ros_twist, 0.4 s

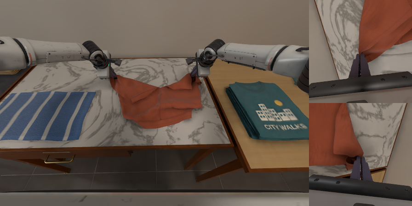R 730 -234 225, 51 1 -86, 86 2 51, 4. L 718 245 226, 52 2 -85, -85 -2 -52, 3. Base. Head 0 52. Camera 145 0 684, 62 0 -79, 0 -100 0

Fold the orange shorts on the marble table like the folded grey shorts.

right_twist: {linear: {x: 0.013, y: -0.002, z: -0.016}, angular: {x: 0.00, y: -0.02, z: 0.00}}
right_gripper: {position: 0.001}
left_twist: {linear: {x: 0.012, y: 0.000, z: -0.017}, angular: {x: 0.00, y: -0.01, z: 0.00}}
left_gripper: {position: 0.005}
cmd_vel: {linear: {x: 0.000, y: 0.000}, angular: {z: 0.000}}
head: {pan: 0.00, tilt: 0.00}
